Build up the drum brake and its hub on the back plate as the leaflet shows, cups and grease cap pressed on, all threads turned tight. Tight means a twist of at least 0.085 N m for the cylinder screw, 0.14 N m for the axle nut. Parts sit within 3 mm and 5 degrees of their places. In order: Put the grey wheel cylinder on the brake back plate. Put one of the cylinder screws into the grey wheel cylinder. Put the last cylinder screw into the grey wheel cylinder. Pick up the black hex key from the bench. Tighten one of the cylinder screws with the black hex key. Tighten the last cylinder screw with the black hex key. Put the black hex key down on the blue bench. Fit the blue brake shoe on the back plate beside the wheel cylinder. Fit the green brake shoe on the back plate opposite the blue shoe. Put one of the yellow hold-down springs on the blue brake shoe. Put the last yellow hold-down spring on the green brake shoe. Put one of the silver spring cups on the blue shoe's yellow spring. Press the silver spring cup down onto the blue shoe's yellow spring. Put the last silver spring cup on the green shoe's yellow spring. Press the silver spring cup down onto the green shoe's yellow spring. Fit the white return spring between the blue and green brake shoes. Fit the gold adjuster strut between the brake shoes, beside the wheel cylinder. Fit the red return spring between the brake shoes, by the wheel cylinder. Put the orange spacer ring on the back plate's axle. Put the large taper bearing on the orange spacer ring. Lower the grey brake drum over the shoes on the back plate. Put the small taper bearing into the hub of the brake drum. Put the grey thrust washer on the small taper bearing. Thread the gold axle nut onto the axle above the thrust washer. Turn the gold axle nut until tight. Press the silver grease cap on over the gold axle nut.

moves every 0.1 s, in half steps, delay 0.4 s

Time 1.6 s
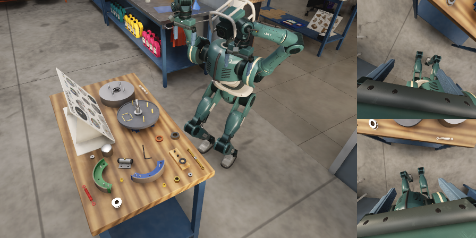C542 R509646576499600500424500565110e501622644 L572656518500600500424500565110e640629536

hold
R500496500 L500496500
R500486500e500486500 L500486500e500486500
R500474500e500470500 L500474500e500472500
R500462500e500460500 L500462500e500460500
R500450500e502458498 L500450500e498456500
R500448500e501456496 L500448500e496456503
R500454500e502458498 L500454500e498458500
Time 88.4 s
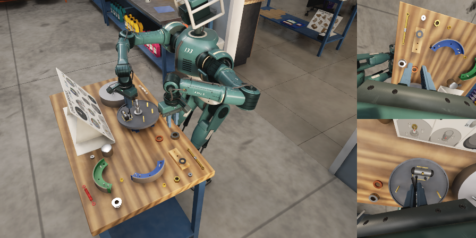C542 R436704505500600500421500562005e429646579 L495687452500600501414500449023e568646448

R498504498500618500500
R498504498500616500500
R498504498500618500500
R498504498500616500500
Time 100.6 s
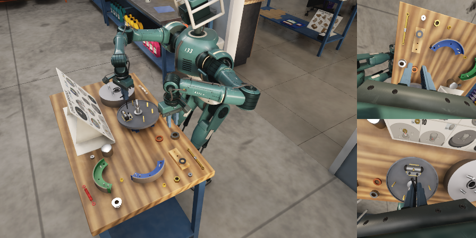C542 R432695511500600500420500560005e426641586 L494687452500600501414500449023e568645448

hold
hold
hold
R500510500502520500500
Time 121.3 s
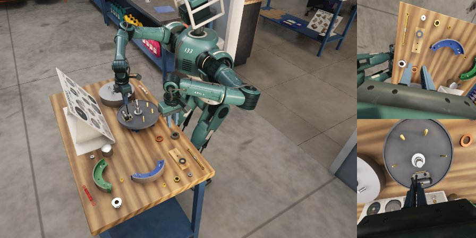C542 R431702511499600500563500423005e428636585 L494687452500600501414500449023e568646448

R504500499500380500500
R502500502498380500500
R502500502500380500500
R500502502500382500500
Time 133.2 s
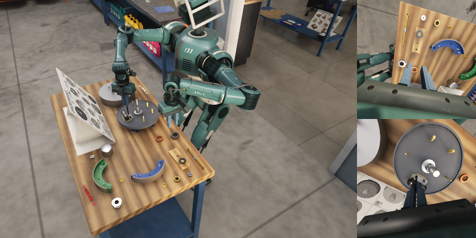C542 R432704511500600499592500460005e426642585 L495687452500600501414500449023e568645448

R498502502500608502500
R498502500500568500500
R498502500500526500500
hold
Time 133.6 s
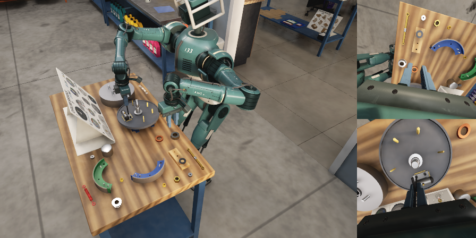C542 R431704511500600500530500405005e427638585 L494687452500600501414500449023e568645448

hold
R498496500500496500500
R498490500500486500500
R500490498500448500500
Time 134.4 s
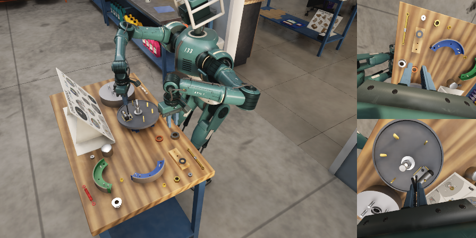C542 R431703511500600500498500400005e428636585 L494687452500600501414500449023e568645448

R502500500498384500500
R502500500500384500500
R502500500500386500500e498506502
R502500500500386500500
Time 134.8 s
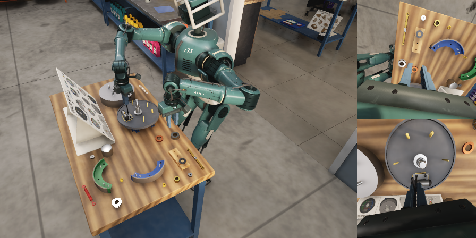C542 R431702511499600500572500431005e427639585 L494687452500600501414500449023e568645448

R502500502500392500500
R502500500500432498500
R500500500500476500500
R500500500500496500500
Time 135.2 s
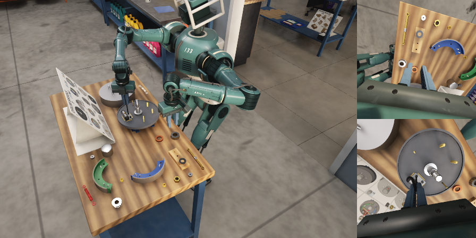C542 R432702511500600500600500509005e426642586 L494687452500600501414500449023e568645448

hold
hold
R500502500
R500504500
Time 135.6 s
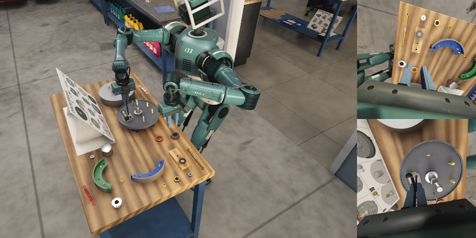C542 R432702511500600500588500548005e425643586 L494687452500600501414500449023e568645448

R500506500
R500508500
R500508500
R500508500
hold
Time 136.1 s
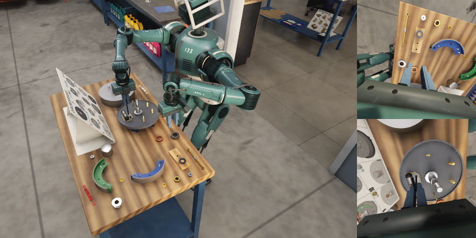C542 R432703511500600500588500548005e425643586 L494687452500600501414500449023e568645448

hold
R500500500
R500492500
R500480500
R500472500
R500480500
hold
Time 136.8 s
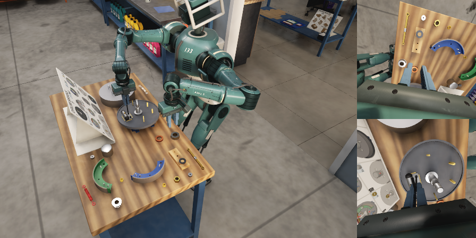C542 R432703511500600500588500548005e425644586 L494687452500600501414500449023e568645448

hold
hold
hold
R500504500500454500500
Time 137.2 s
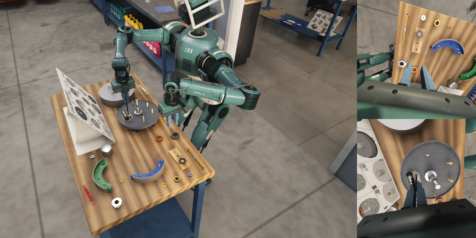C542 R432699511500600500588500548005e426642586 L494687452500600501414500449023e568645448

R500506500500408500500
R500506502500390500500
R500506502498390500500
R500506502498388500500
R500506502500390500500
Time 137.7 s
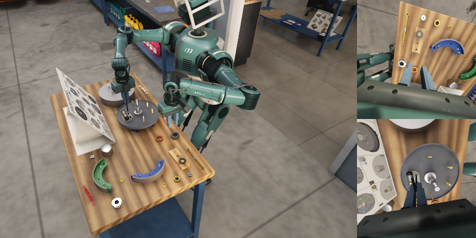C542 R432700511500600500574500567005e426642586 L494687452500600501414500449023e568645448

R500506502500390500500
R500508502500390500500e500504498
R498506502500390500500
R498504500500398500500
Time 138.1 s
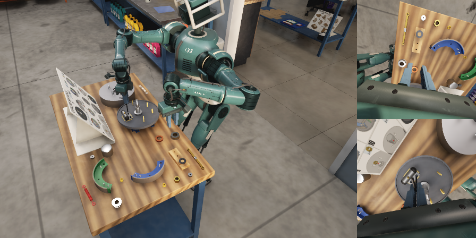C542 R432701511500600500502500600005e425646586 L494687452500600501414500449023e568645448

R498504500500434500500
hold
hold
hold
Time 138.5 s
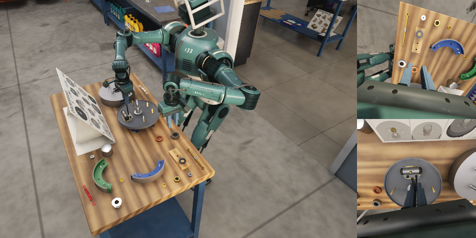C542 R432702512500600500429500570005e424647586 L494687452500600501414500449023e568645448

R502502502
R502504502
R500506500
R500506500
R500506500
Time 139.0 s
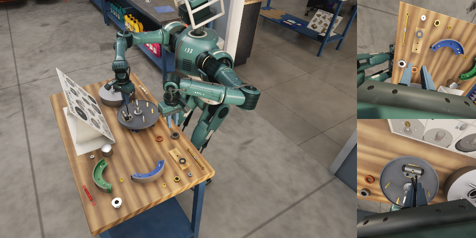C542 R432703512500600501416500555005e424648586 L494687452500600501414500449023e568645448

R500508500
hold
hold
hold
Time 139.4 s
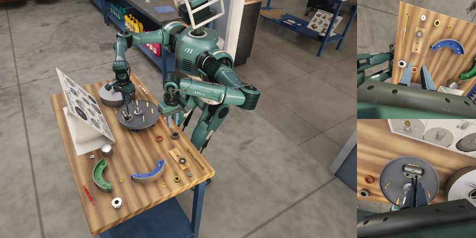C542 R432703512500600500417500555005e424649586 L494687452500600501414500449023e568645448

R500504500500542500500
R500504500500584500500
R500504498500600500500
R500504498502602500500
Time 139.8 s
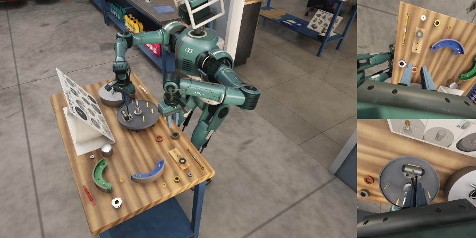C542 R432704512500600500417500555005e424649586 L494687452500600501414500449023e568645448

R500504498502602500500
R500504498500598500500
R500502498500562500500
R500502500500526500500
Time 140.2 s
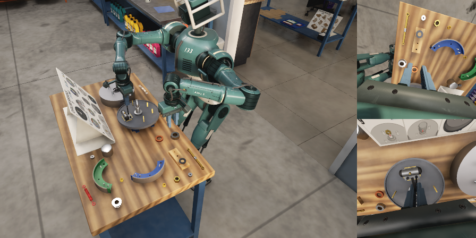C542 R432704511500600500452500588005e424648586 L495687452500600501414500449023e568645448

hold
hold
R500502498498530498500
R500502498498550498500
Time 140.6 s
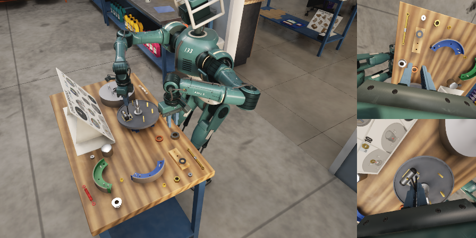C542 R432704511500600501511499599005e425647586 L494687452500600501414500449023e568645448

R500502498498538500500
R500502498498518500500
hold
hold
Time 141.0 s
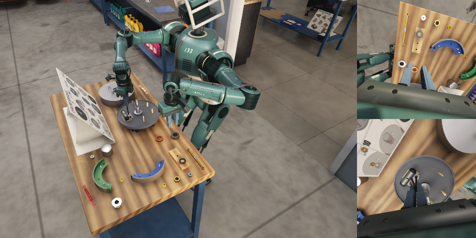C542 R432704511500600500520500598005e425647586 L494687452500600501414500449023e568645448

R500500498498480498500
R500498500498460498500e498498502
R498496500498464500500
R498494500498480500500
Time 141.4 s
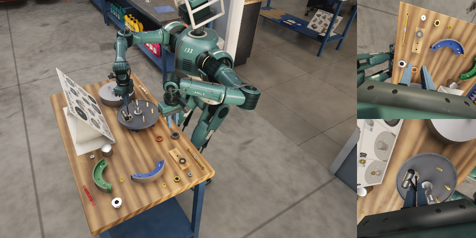C542 R432704511500600501535499594006e425647585 L494687452500600501414500449023e568645448

R498490498500492500500
R500488498500498502500
hold
hold
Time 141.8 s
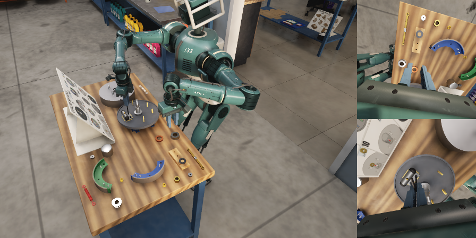C542 R432704511501600500515500599005e425647586 L494687452500600501414500449023e568645448

hold
hold
hold
hold
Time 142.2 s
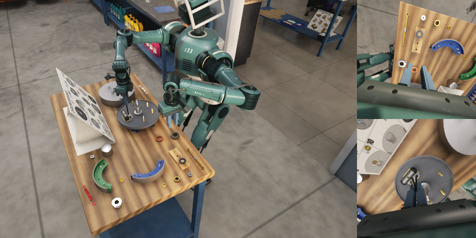C542 R432702511500600500511500599005e425646586 L494687452500600501414500449023e568645448

R500502502
hold
R500500500
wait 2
R507476503491492496500 L485498519507500503500
R515454505480482489500 L469494542514500508500
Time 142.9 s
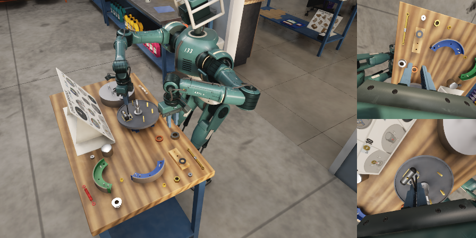C542 R432702511500600500511500599005e425646586 L494687452500600501414500449023e568645448

R524446510469472485500 L453490566521500512500
R531448515458464483500 L445488577527500515500
R535452514450460483500 L440486582530500519500
R535454514446458483500 L437486587532500519500e469490498
R535456516443460488500 L437486587532500519500e465490498
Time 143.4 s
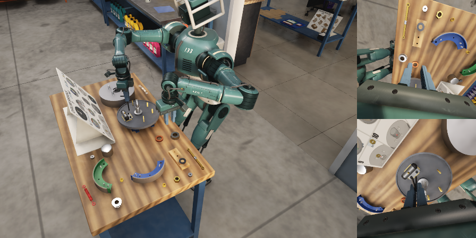C542 R435696512506599490502510600005e423645590 L490686458496600507414500449023e567645448

R535454516444464492500 L437484587532500519500e465492498
R531460515453472496500 L437484587532500519500e465496498
R525470512465482498500 L436482585532500521500
R514486508482490499500 L440484582532500519500
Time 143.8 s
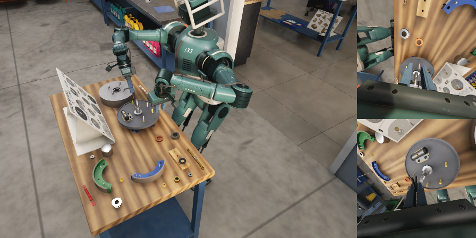C542 R442686515524588459477546586005e417650608 L477683476484594529414500449023e560643447

L443484578530500517500
L454486561523500514500
L467490543516500511500
L484494521509500506500
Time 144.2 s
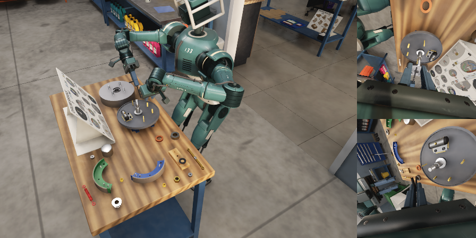C542 R448678518535571439464570562005e415659622 L463680494471582549414500450023e552642447

hold
hold
hold
R500498500
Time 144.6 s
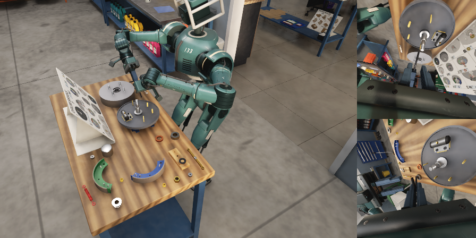C542 R448678518536571439464571561005e415660623 L454677506465571561413500450023e544643447

hold
hold
hold
L494510509500498502500
L488520521502498502500
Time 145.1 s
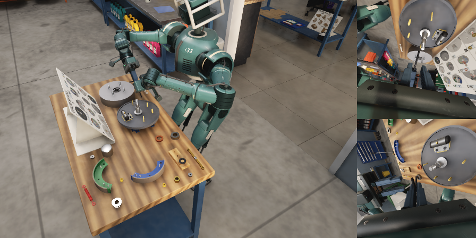C542 R448678518536571439464570561005e415660623 L454677506465571561413500450023e544644446

L486526525
L488526523e480496504
L488524521
R500500500 L489520518
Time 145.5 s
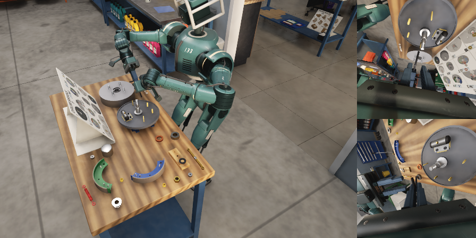C542 R448678518536571439464570561005e415660623 L453679507464570561414500449023e544644446

L494512509
L498504502
hold
L500500500500500500478
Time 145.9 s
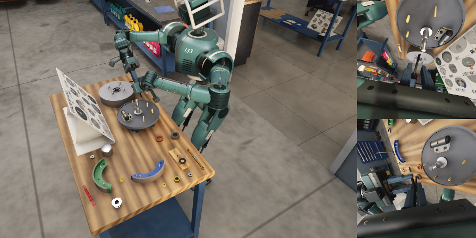C542 R448678518536571439464570561005e415660623 L451684512464570562414500449023e539644447

L500500500
hold
hold
hold
hold
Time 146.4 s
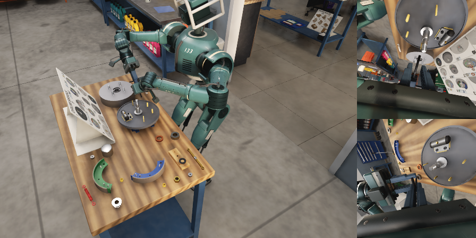C542 R448678518536571439464570561005e415660623 L450685513464570562414500449018e538644447

hold
hold
R500500500500500500518
hold
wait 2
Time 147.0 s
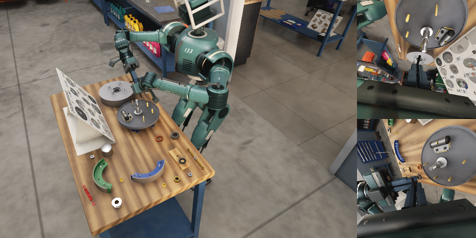C542 R448678518536571439464570561005e415660623 L450685513464570562414500449005e538644447

R496490509
R488474523
R477468541502502500500
R468476559508502501500e505480548
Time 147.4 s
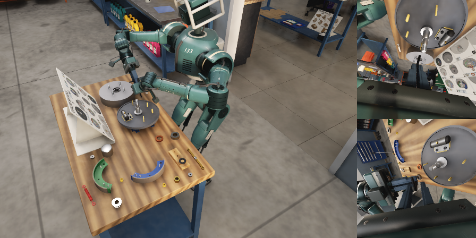C542 R448678518536571439464570561023e415660623 L450685513464570562414500449005e538644447

R463492574515504503500e508478553 L501506494493510505500
R457508587523506506500e510482563 L502516479479526518500
R455520596526508507500 L505528462467546530500
R453520598526510507500 L505536450457564540500
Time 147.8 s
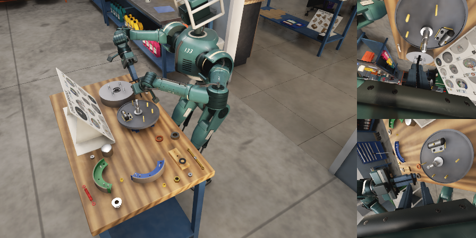C542 R445673524535572440465570562023e415658627 L450685513464570562414500449005e538644447

R453524598528510507500 L508546442451574544500
R451518596528508509500 L507542440449580542500
R453518596528508509500 L507542440450584538500
R455520598526510509500 L505542440452586535500
